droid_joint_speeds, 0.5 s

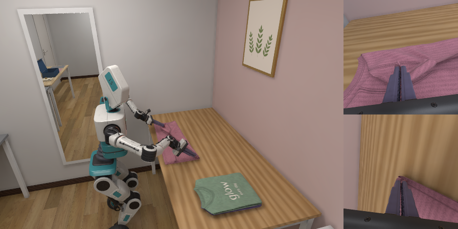R joints 85 50 -103 107 29 -56 172, 628 -225 40, 77 1 -64, -64 -1 -77, 4. L joints 91 74 -118 142 6 -66 95, 479 271 70, 85 0 -53, 0 -100 0, 4. Torso joints 285. Base. Camera 173 -1546 1050, 19 88 -43, 97 -23 -3

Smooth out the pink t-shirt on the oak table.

[-0.36, 0.03, 0.30, 0.04, -0.34, -0.07, 0.02, 0.99, -0.22, -0.07, -0.10, -0.08, -0.39, -0.03, 0.23, 0.99, -0.002, 0.000, 0.000, 0.000]
